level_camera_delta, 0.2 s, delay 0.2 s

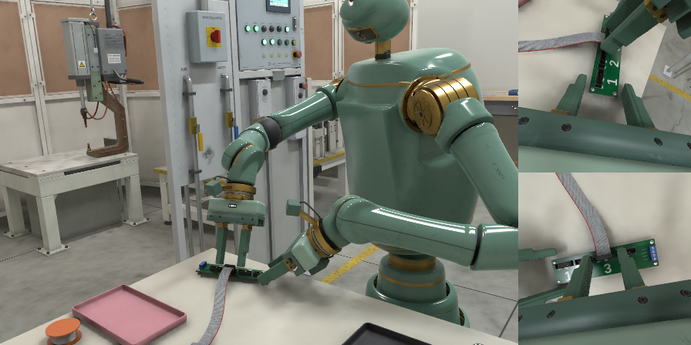R -74 379 853, -15 90 -40, -93 0 36, 36. L 4 395 825, -74 60 30, 37 -1 93, 50. Camera 415, -1 23 97, 100 4 0

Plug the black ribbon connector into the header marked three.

R496449509500500500508 L533463486500500500510
